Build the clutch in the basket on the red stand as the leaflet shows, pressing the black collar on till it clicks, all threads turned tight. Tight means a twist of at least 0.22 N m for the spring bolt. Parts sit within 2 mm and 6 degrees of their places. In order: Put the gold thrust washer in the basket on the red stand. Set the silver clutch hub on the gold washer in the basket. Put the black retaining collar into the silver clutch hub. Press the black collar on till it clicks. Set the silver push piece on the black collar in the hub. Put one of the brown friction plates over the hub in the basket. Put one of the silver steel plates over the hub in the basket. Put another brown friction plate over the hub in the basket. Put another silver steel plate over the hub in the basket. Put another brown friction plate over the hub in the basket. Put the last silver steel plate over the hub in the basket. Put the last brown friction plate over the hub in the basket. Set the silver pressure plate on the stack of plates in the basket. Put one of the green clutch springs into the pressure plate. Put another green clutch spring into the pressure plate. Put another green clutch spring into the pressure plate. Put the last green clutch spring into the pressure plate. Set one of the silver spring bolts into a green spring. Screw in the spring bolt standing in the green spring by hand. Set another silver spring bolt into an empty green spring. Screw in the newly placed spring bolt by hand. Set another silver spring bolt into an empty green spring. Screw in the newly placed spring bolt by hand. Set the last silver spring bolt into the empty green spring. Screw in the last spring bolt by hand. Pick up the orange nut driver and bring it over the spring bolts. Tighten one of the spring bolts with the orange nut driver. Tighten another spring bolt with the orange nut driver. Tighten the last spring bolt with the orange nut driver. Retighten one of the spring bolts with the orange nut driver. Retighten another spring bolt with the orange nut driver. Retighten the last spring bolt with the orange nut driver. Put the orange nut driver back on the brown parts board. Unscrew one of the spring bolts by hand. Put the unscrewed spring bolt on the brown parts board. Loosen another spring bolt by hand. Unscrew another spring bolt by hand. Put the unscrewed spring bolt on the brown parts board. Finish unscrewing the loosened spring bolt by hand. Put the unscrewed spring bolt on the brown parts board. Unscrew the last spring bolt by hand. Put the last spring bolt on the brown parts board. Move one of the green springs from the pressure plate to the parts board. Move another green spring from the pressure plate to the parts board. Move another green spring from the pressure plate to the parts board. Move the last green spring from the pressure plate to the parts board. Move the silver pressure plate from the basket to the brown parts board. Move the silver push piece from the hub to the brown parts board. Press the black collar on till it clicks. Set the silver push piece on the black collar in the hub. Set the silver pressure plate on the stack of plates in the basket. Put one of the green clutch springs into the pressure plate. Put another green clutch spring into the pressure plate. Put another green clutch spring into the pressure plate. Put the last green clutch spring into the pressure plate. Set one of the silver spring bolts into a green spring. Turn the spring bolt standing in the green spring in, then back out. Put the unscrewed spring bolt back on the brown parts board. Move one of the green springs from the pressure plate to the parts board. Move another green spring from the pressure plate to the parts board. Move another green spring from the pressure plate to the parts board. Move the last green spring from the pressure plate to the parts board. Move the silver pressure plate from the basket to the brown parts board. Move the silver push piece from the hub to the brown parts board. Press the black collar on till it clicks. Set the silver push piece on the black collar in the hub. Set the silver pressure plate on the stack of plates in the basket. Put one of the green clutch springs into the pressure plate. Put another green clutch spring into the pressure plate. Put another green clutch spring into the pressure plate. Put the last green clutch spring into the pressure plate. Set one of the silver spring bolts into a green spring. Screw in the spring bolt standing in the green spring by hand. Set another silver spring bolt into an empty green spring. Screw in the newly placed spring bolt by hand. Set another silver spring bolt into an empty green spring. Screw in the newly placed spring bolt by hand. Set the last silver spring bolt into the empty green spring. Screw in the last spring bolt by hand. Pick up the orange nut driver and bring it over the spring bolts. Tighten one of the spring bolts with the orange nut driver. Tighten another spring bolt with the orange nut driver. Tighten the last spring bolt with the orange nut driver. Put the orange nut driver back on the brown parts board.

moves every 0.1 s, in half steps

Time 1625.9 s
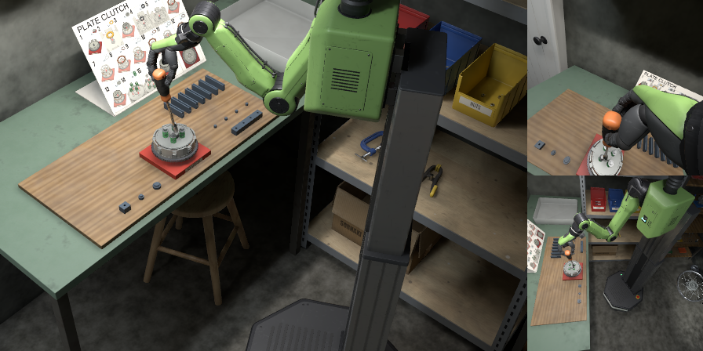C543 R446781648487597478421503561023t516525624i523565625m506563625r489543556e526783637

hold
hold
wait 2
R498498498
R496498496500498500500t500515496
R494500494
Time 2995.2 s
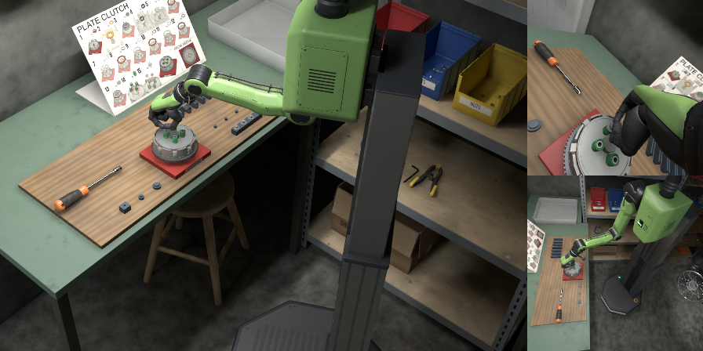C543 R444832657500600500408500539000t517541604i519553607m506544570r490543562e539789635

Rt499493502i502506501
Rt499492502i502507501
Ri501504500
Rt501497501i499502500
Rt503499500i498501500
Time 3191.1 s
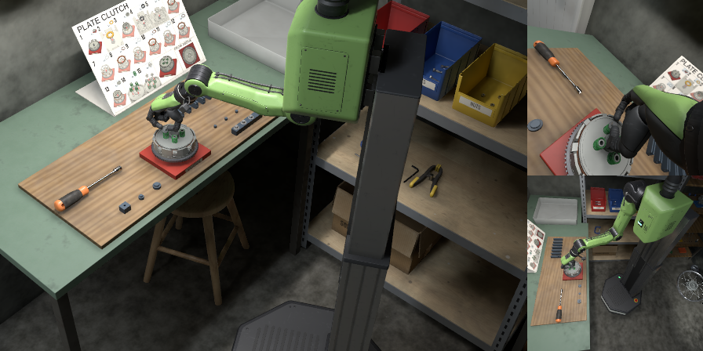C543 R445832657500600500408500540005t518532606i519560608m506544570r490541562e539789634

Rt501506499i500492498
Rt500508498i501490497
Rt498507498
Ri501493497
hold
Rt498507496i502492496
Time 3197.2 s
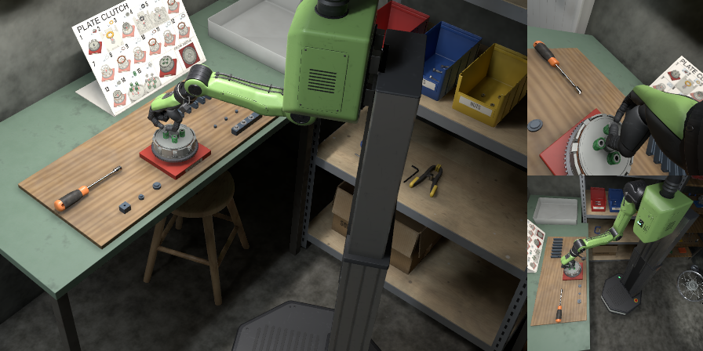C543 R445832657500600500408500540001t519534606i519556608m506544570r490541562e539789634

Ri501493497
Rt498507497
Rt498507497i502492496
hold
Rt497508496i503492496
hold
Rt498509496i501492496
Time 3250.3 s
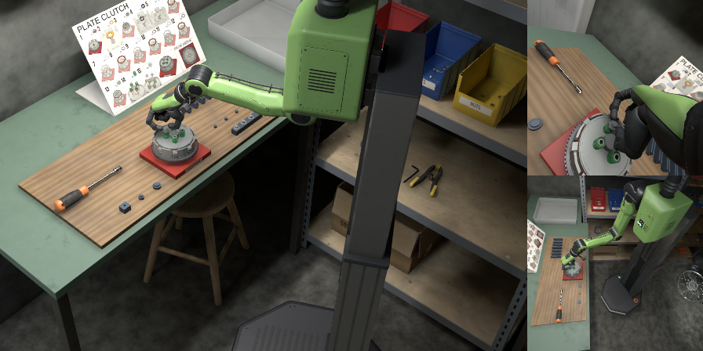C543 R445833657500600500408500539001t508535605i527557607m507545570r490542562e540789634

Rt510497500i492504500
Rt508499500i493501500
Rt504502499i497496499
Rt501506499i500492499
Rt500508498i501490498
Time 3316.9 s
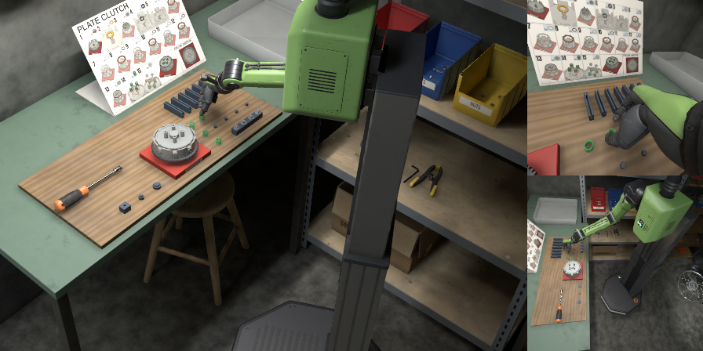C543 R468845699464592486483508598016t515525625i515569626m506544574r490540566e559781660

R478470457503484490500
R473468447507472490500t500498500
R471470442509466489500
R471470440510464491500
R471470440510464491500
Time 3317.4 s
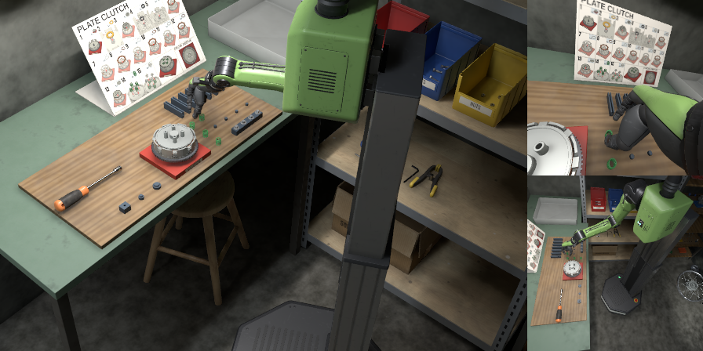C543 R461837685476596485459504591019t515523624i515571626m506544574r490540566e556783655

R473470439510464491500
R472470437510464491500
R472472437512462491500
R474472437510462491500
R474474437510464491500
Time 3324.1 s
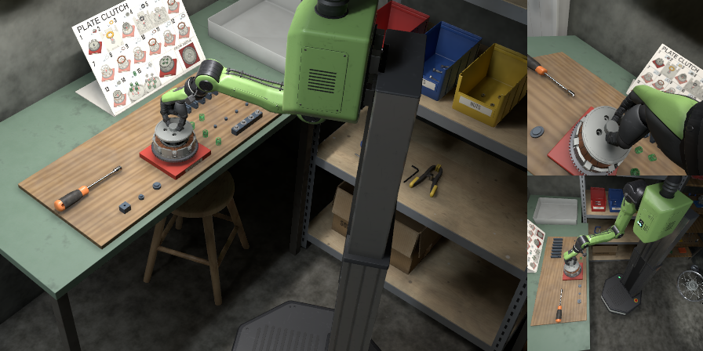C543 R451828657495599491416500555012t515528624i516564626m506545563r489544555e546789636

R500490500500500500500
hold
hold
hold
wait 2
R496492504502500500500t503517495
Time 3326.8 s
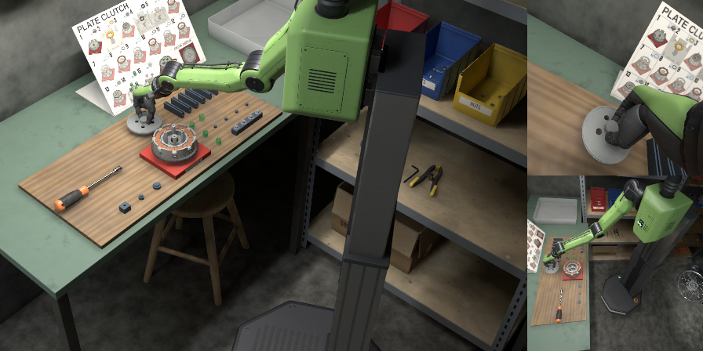C543 R425850690493599492428500570011t516528624i516564626m506545563r489544555e511776651

R498514500502496502500
R500514500502496502500
R500512500
R500506500
R500502500
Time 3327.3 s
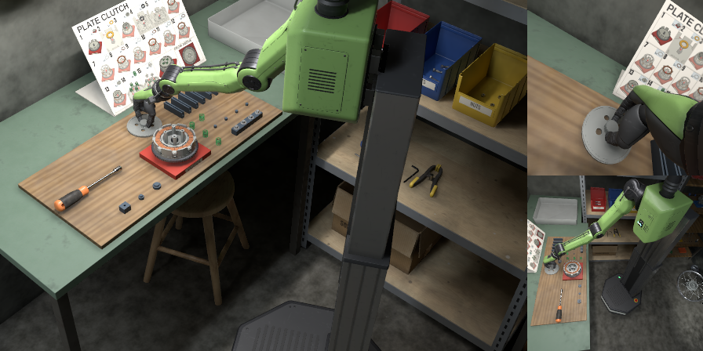C543 R424852690492599493427499568011t516528624i516564626m506545563r489544555e509775651

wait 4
Rt500509498i501491498
Rt500501500i500499500
Rt500498500i500501500
Rt500497500i500502500
Rt500496500i500503500
Rt500495500i500507500m500499503r500499502
Rt500497500i500505499m500499507r501497506
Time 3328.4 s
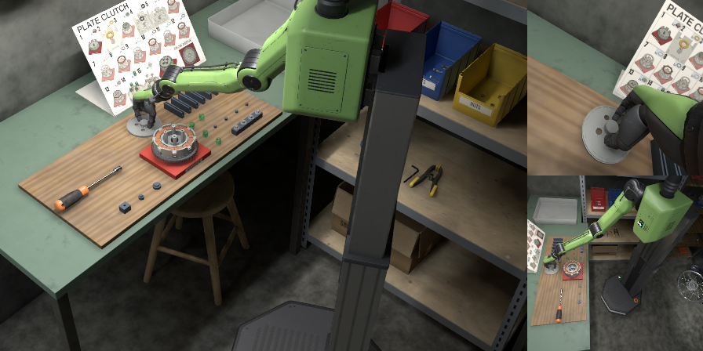C543 R425853690492599493427499568020t516522624i516571626m506544565r489543557e509775651

Rt499499500i499503499m500498507r501497506
Rm500500506r501498506
Rm500500505r500500505
R500494500r500500504
R500482500i500499500
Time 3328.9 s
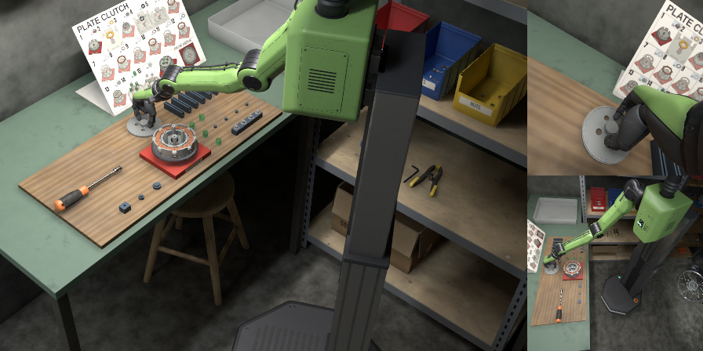C543 R424852690492599494427499568021t515522625i515572625m507543574r490540565e509775651

R504468494t500505500i500495500
R507454482
R518446463500498498500t500502500i500498500
R529444442500492498500t500505499i500495499
R538446428500488500500t500500499i500499500
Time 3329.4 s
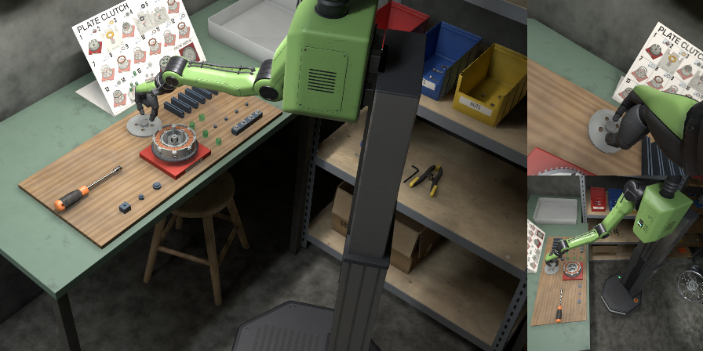C543 R429839682493600494425499566012t515528624i515566625m507543574r490540566e520781649

R544446421500486500500t500506499i501494499r500500499
R550450423500486500500t501511497i502489497m500500497r500500497
R556454427500488498500t501516496i502485495
R562466432498488498500t500495501i499505501m500500501r500500501
R567480440500490498500r500500503
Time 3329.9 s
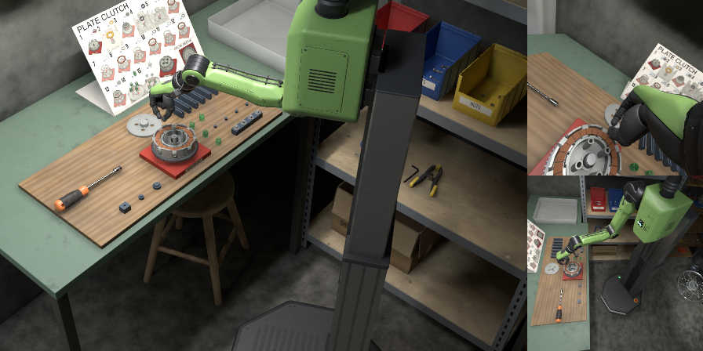C543 R443828664494600494418499557001t516535622i516560623m507543573r490540564e537788641

R560492455500492498500
R542498470
R523502483498498498500
R508502492
R500502496500498498500
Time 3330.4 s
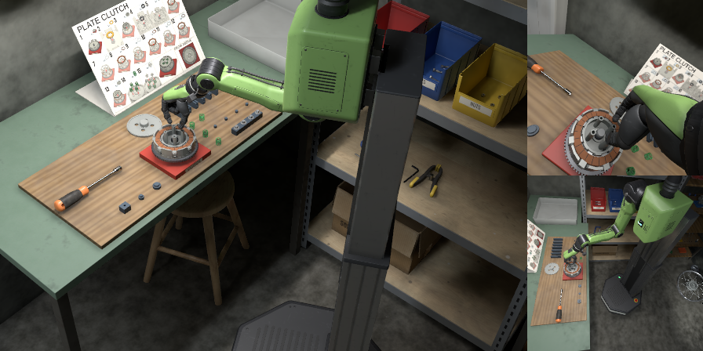C543 R452827659495600493416500555013t515527624i515566625m507543574r490540566e547789638

R498500498
hold
hold
B500500505
B500500518
B500500536
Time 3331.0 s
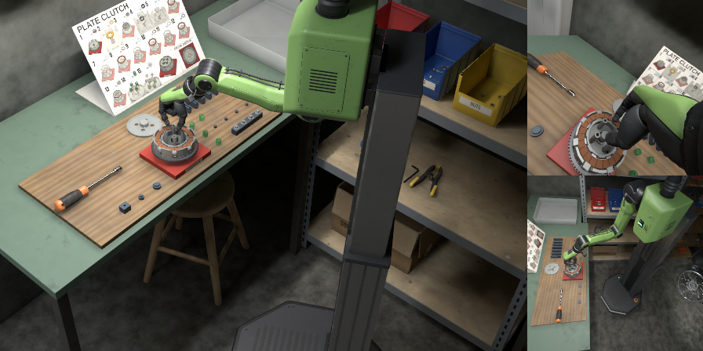C543 R449827656496600493414500552013t515527624i515566625m507543574r490540566e546789637

R498500498 B500500553
R498500496 B500500563
B500500566
B500500561
B500500550
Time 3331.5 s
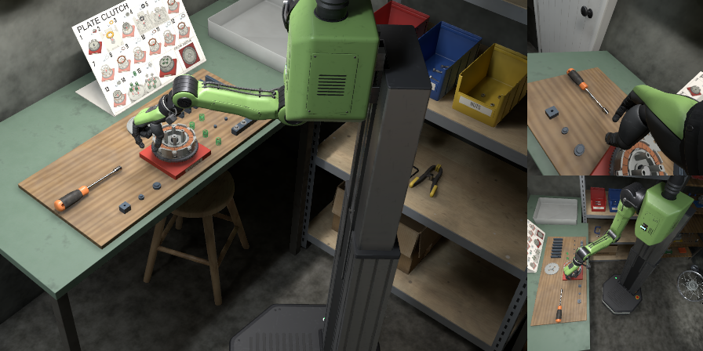C543 R434827630498600492405500532013t515527624i515566625m507543574r490540566e533789634

B500500533
B500500514
R500500502
hold
hold
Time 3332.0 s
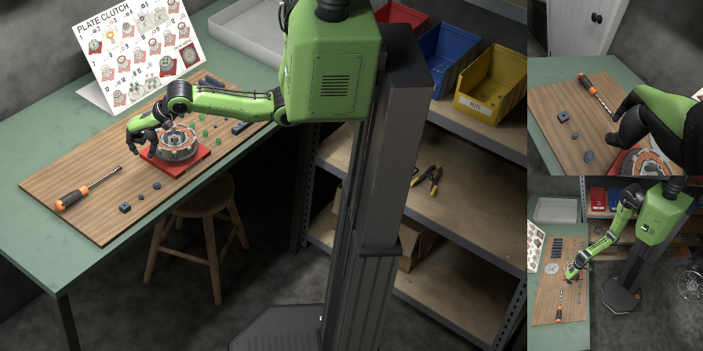C543 R432827626498600492404500528013t515527624i515566625m507543574r490540566e530789633

R500500500
hold
hold
R505492510500502500500
R511484521502506500500t500505499i500496499r500500499
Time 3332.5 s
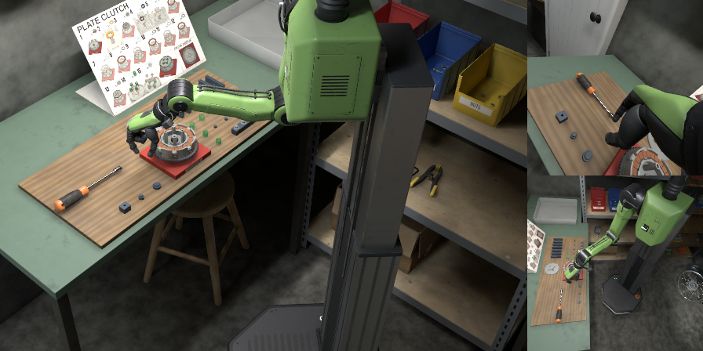C543 R433826627498600493404500530013t515527624i515566625m507543574r490540566e530789633

R520470537504510498500t500502500i500499500r499500500
R527460553506516496500t500504499i500496499r500500499
R536450564508520496500t500509498i501491498m500500497r500500497
R540446572510522495500t500501500i500499500m499500500r501500500
R542442574512524495500t500505499i501496499m500500499r500500499
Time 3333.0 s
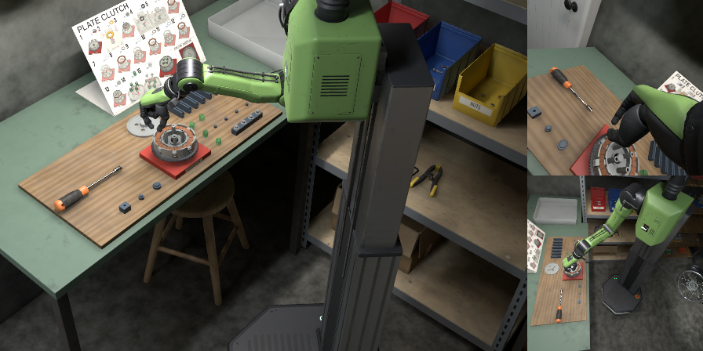C543 R441815642500600499410500544003t516534623i516560624m506543573r490540565e533786647

R544442572512526495500t499494502i499506502m500500502r500500502
R542446566512524497500
R537452556512522497500
R528464542510518497500
R518474527508512498500
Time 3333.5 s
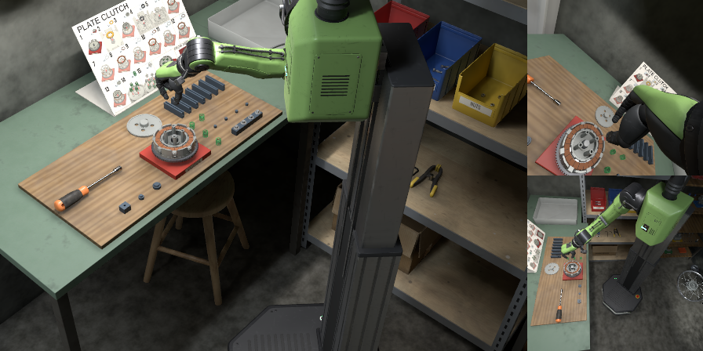C543 R451803657502600508420497560010t515529625i515565626m506543574r490540566e536777663

R509488514
hold
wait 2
R500502500
R500514500e498516500
R500530500e498532500
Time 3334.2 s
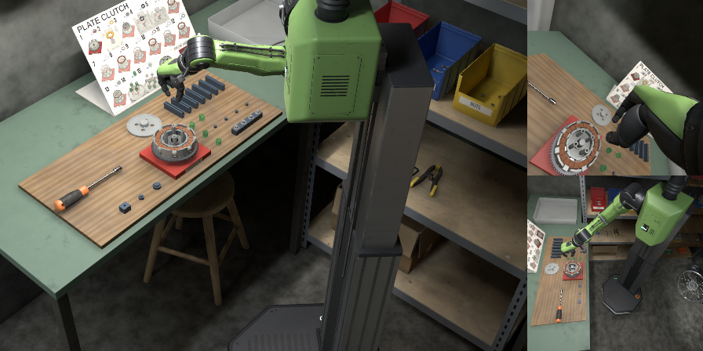C543 R451803658503599510421496561010t514529625i515565626m506543574r490540566e536777665

R500546498e500544498
R500554498e504546498
R500558498e504548498
R500552500e502548498
R500548498e498548498
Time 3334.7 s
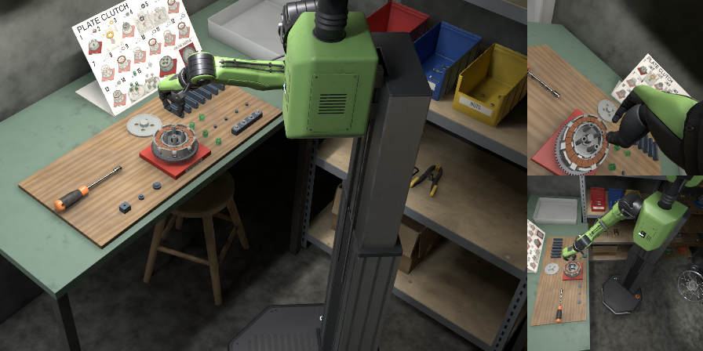C543 R451816658503600509421497561010t514529625i515565626m506543574r490540566e536789665

R500546498e498546500
R500548498e500548498
R500544500e498546500
R500534500e494544500
Re494526500
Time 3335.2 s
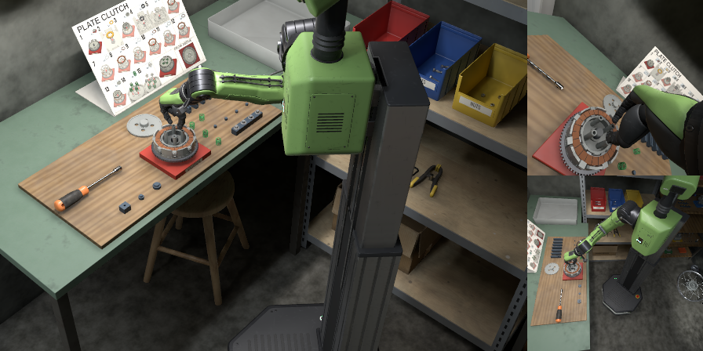C543 R451828658503599510421496561010t514529625i515565626m506543574r490540566e536801665

hold
hold
hold
hold
R500502500
hold
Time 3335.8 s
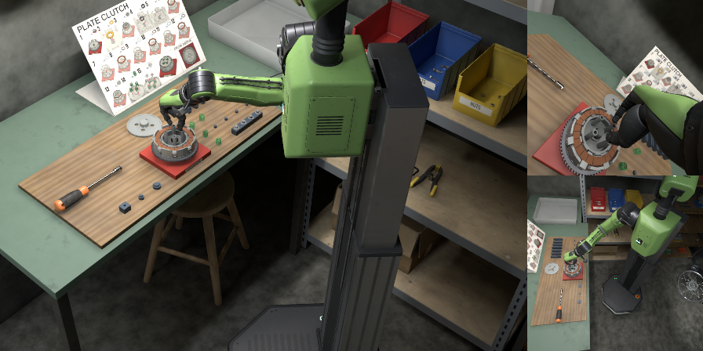C543 R451828658503599510421496561010t514529625i515565626m506543574r490540566e535802665

hold
hold
R498508496500498500500
R498518494498494500500
R498526494498492500500
R500530498500490500500
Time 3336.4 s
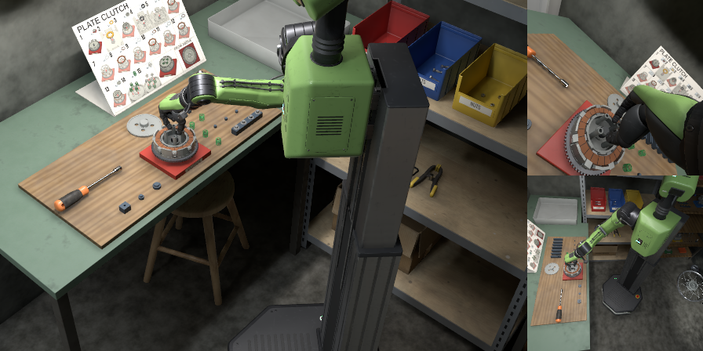C543 R451832657503600509419497558010t514529625i515565626m506543574r490540566e537803664

R500530500500490500500
R500528500500492500500
R500524498500494500500
R500518498500494500500
hold
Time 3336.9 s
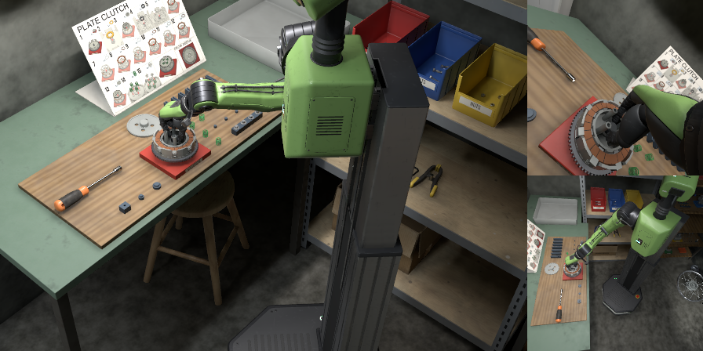C543 R451838657502600509415497552010t515529625i515565626m506543574r490540566e540803663

hold
hold
R500500500t500504499i500497499
Rt501510498i501491498m500500498r500500499
Rt500504499i500497499m499500500r499500500
Rt501509498i501492498m500500498r500500498
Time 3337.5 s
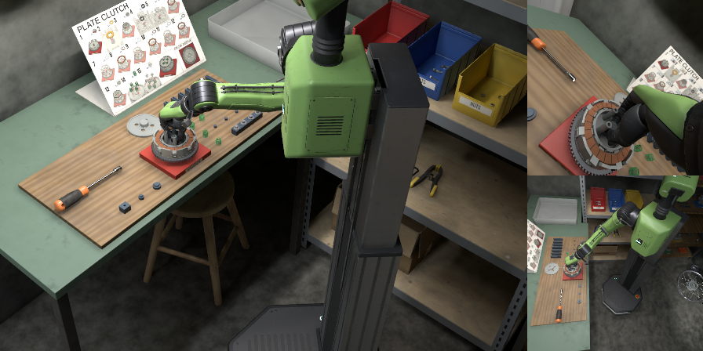C543 R451838657502600509415497552005t515532624i515562625m506543573r490540566e540803663

Rt502515495i503486495m500500497r500500497
Rt502518494i503483494
Rt502518494i503483494m500500497r500500497
Rm500500497r500500497
Rm500500497
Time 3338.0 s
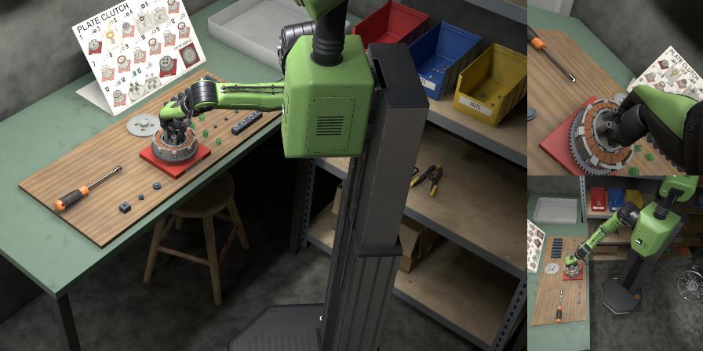C543 R451838657502600509415497552004t515533624i517560625m506544569r490540561e540803663

Rm500500497r500501497
hold
Rm500500497r500501497
hold
hold
Rt502515495i501486495m500501498r500501499
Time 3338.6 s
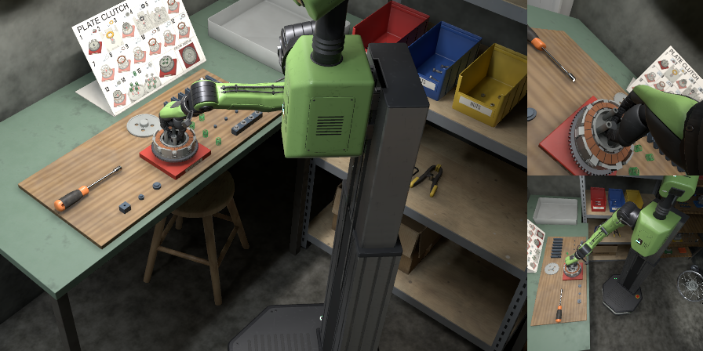C543 R451838657502600509415497552004t515533624i517560625m507544565r490542557e540803663

Rt503513496i501489496
R500502500t502511497i501490497r500501499
R500506500500498500500t502510497i501491497
R500508500t501509497i501492497
R500510500500498500500i501493498
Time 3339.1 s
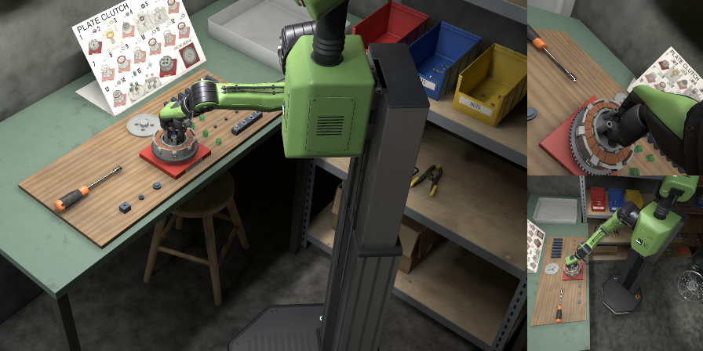C543 R451838657502600509414497552005t515533624i516561625m507545563r490543556e541803663

R500512500500498500500t502508498
R500514500500498500500t502507499i501494499
R500512502500498500500
R500514502500498500500t502506498
Rt502505499i500494499m500500501r500500501
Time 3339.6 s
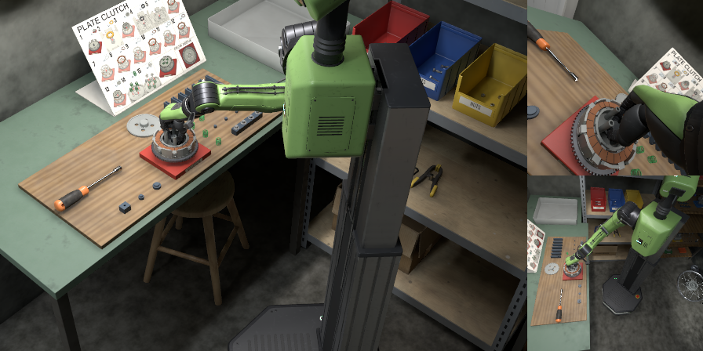C543 R451839656501600509413496550005t514533624i516562625m507545563r490543556e542803663

hold
R500510504500500498500i501492498m500500502r500500502
Rt502508498i501492497m500500501r500500501
hold
Rm500500499r500500499
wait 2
R498500500500500500500
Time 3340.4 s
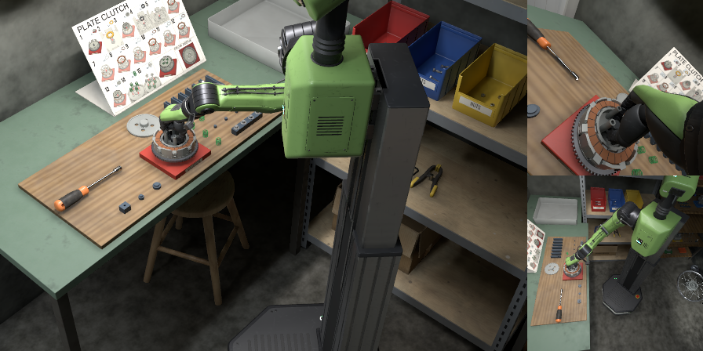C543 R451840656501600509413496549007t515532624i515563625m507545563r490543556e542803663

hold
hold
hold
R500500500
hold
hold
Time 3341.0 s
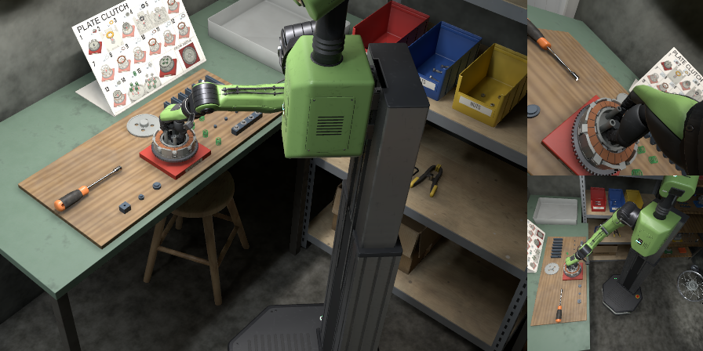C543 R451840656501600509413496550007t515532624i515563625m507544563r490543556e542803663

hold
hold
Rt501504499i501496499
Rt499500500i500499500
Rt500498500i500502500
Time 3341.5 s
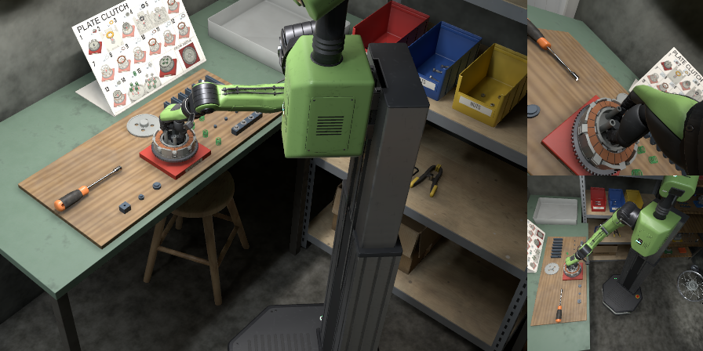C543 R451840656501600509413496549007t515531624i515563625m507544563r490543556e542803663

R500500502500502500500i500501500
R500498504
R500494502500504500500
R500494500
R500496500i500499500
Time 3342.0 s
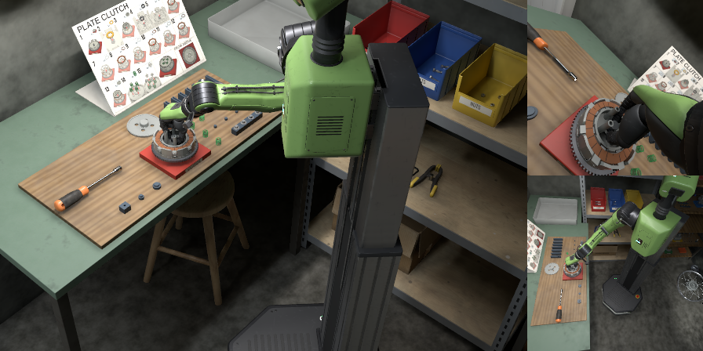C543 R451839657501600509414497551010t515529624i515564625m507544563r490543556e541803663

hold
Rt500504500i500497500m500499511r500497510
Ri500496500
Rt500499500i500496500
Rt500504499i500497499
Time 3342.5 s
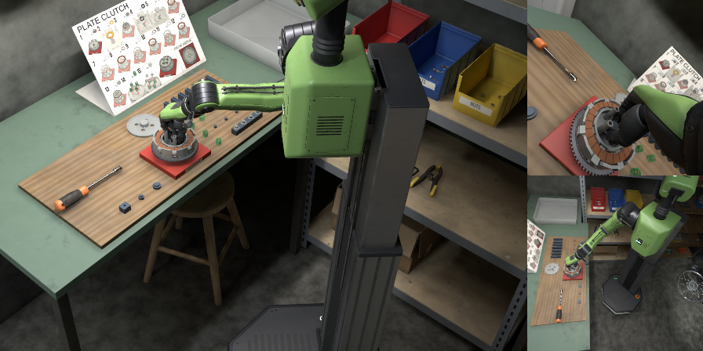C543 R451839657501600509414496551007t515530625i515562626m507543574r490540566e541803664

Rt501513496i502489496m500500498r500501498
Rt502522493i503482493m500500497r500500497
Rt502523492i503480492m500500497r500500497
Ri503485494m500500497r500500497
Rt502515494i503484493m500500497r500500497
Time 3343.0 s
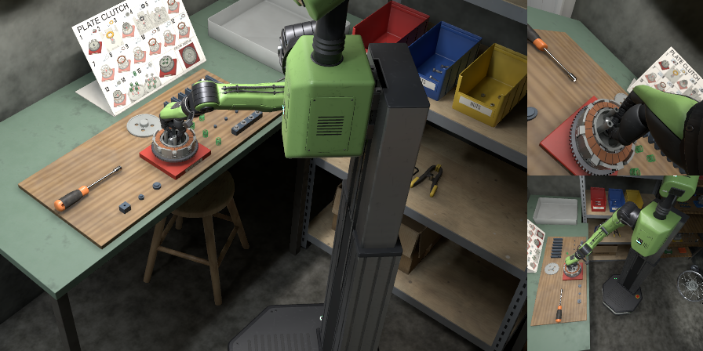C543 R451839657501600509414496551000t515538623i516557624m507544571r490540563e541803664

Rm500500497r500500497
Rm500500497r500501497
Rm500500497r500501497
hold
Rm500500497r500501498
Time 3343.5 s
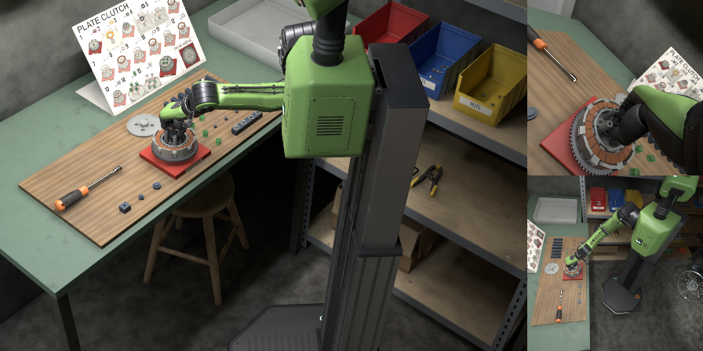C543 R451839657501600509414496551000t514538622i516557624m507544566r490541558e541803664

hold
hold
Rm500501498r500501499
hold
R498508502
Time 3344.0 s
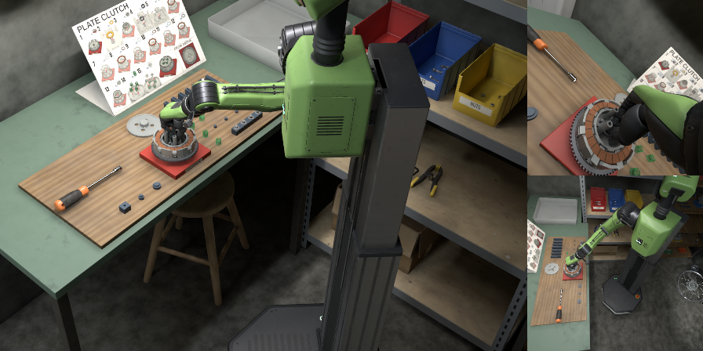C543 R451838657501600509414496551000t514539622i516557624m507545563r490543556e541803664

R498510502500498498500
R498512502
R498516502
R500518502500498500500
R500520502
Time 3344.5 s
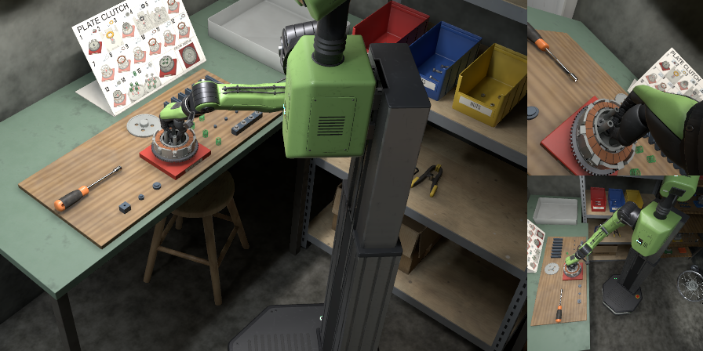C543 R451839656500600509414496550000t513539622i516557624m507545562r490543556e541803663

R498520504500498498500
hold
hold
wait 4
R500520504
R500522504
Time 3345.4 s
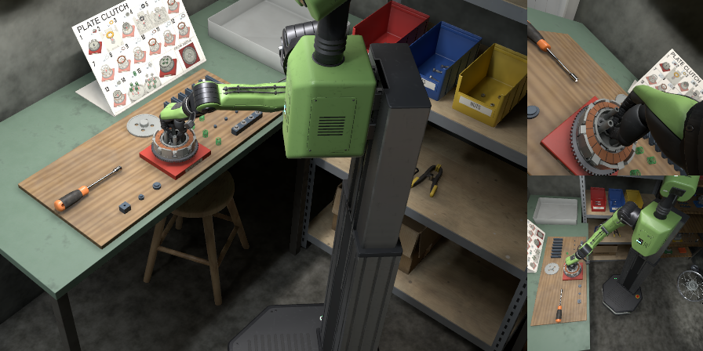C543 R451839656500600510413495549000t513539622i516557624m507545562r490543556e542803664

R500524504
R500526504
hold
hold
hold
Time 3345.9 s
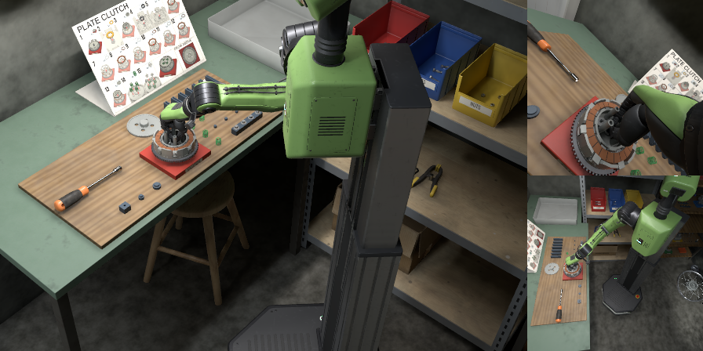C543 R451839656500600510413495549000t512539622i516558624m507545562r490543556e542803664

hold
hold
R500520504
R500514504500502496500
R498508504500504496500
R498504502t503511496i502487495
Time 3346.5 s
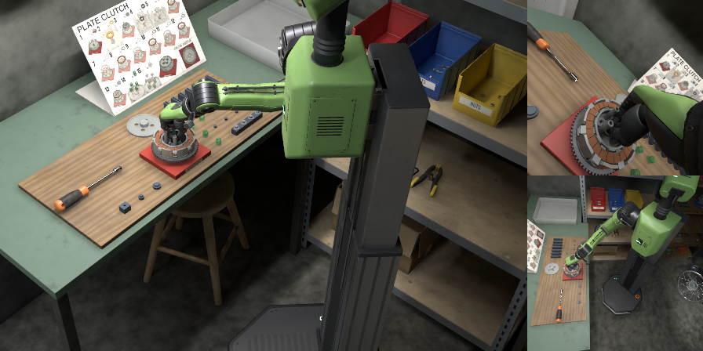C543 R451839656501600509414496550000t512538622i516558624m507545562r490543556e542803664

R498504502500504498500t501504499i500496499
R500502502t500499500i500501500
R500496502500504500500i500502500
R500488502500504500500
R498478502500506500500
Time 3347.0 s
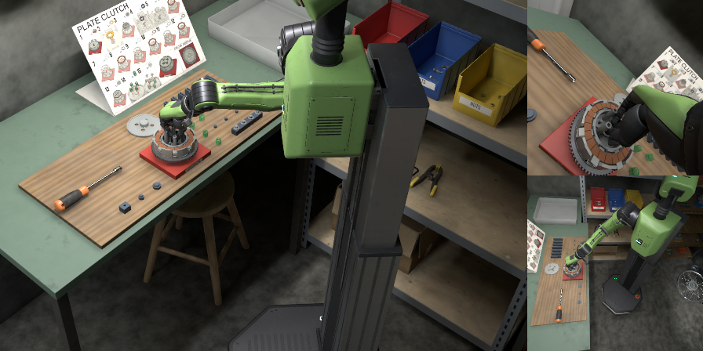C543 R451837657501600509415496553000t512537622i516560624m507545562r490543556e541803664

R498470500500510500500t501498500i500499500m500500502r500499501
R498462500500512500500t501497501i500500501r500499502
R500458500500512500500t501496502i499502501m500497504r500499505
R500462500500512498500t501496502m499499506r500498506
R500472500500510498500t501497501i499502500m499500504r500499506
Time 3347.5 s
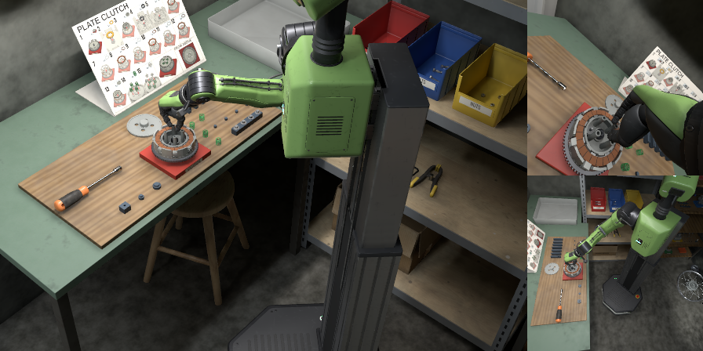C543 R451828657503600509421497561005t514532624i515562625m507543568r490541562e536803664

R502484500m500500503r500499505
Rt501498500i500501500m500500502
Rm500500502
Rm500500502
Rm500500502
Rm500500502
Rm500500502
